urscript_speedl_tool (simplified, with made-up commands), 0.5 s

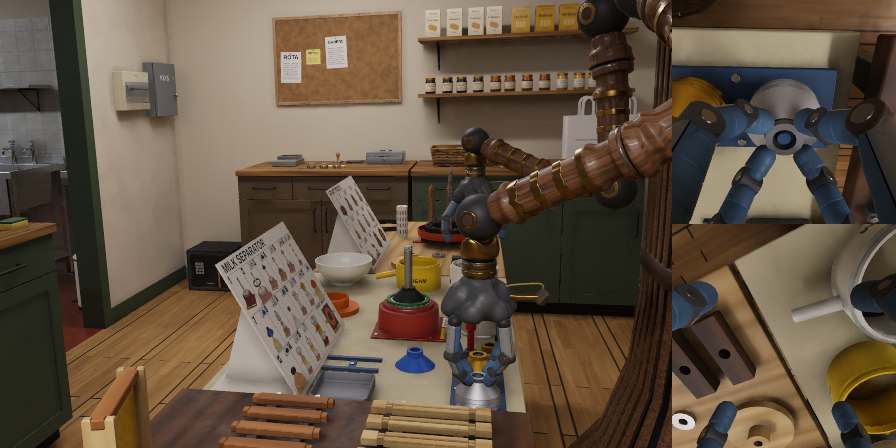R 408 417 1918, 1 100 0, -99 1 -15, 148, tips 0 -84 179, 84 0 179, 0 84 179, -83 0 179. L 241 490 1093, 0 100 0, 56 -1 -83, 30, tips 0 25 178, 25 0 178, 0 -25 178, -25 1 179. Base. Camera 1337, -1 19 98, 100 3 0

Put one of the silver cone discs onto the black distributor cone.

right: speedl(in_tool([0.000, 0.000, 0.000, 0.00, 0.00, 0.00]), a=5)
right: rq_move(61)
right: set_thumb([0.000, 0.000, 0.000])
right: set_index([0.000, 0.000, 0.000])
right: set_middle([0.000, 0.000, 0.000])
right: set_ring([0.000, 0.000, 0.000])
left: speedl(in_tool([-0.001, -0.001, -0.010, 0.00, 0.00, 0.00]), a=5)
left: rq_move(235)
left: set_thumb([0.000, 0.000, 0.000])
left: set_index([0.000, 0.000, 0.000])
left: set_middle([0.000, 0.000, 0.000])
left: set_ring([0.000, 0.000, 0.000])
set_base([0.000, 0.000, 0.000])
